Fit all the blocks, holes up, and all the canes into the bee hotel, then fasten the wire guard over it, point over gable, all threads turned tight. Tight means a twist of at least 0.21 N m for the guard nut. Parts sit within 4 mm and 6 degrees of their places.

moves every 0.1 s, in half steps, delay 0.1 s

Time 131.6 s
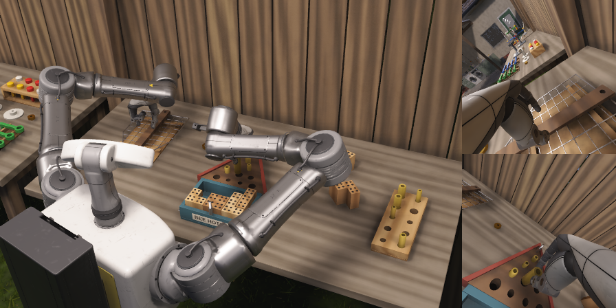C536 R490768604500600502545498589006t516536634i517567635m507548568r489547560e542706516 L410781674500600500595500468025t514478634i517421636m506453580r489456571e358713623

Rt502532486
R502498495t502532486
Rt502532486
Rt502532486
Rt502532486
R502502499t502532486
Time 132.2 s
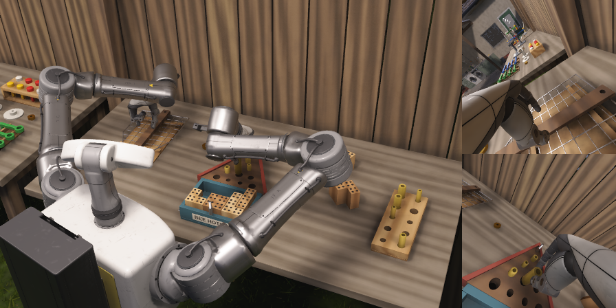C536 R491768603500600502545498589006t516536634i517567635m507548568r489547560e542706516 L410781674500600500595500468025t514478634i517421636m506453580r489456571e358713623

R502508499t502532486
R504514499t502532486
R502518499t502532486
R501514497t502532486
Rt502532486
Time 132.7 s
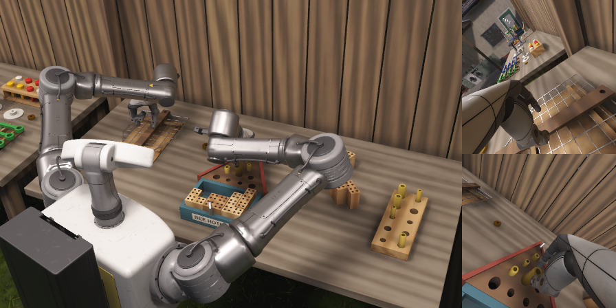C536 R491772604500600502545498589006t516536634i517567635m507548568r489547560e543708516 L410781674500600500595500468025t514478634i517421636m506453580r489456571e358713623

Rt502532486
Rt502531486
Rt502531486
R499512498t502532486
R499534498t502532486
R501546497t500517494i503483494
R501542497t500499500i500499500e505526507 L501498497
